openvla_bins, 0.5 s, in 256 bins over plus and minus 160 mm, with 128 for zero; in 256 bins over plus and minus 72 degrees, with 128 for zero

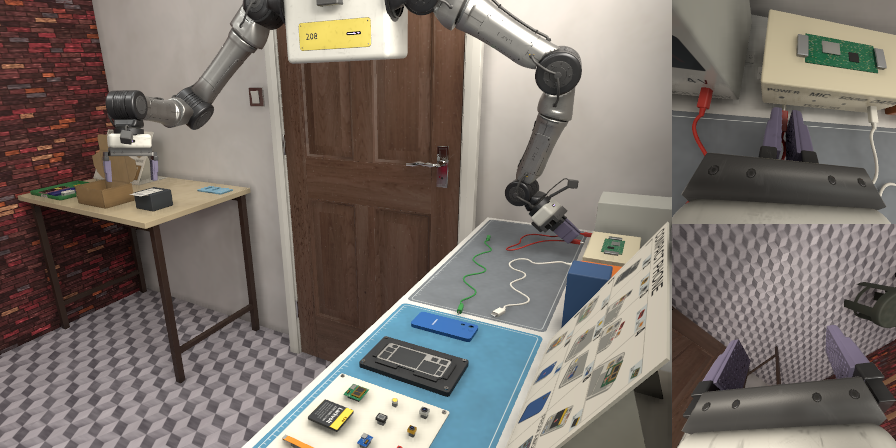R -511 -119 1205, 0 99 15, -86 8 -50, 94. L 628 29 1285, 66 70 -26, -59 28 -75, 10. Base. Camera 523, -5 -95 -32

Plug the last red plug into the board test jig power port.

128 128 128 128 128 128 255 132 135 128 128 126 127 1 128 128 128
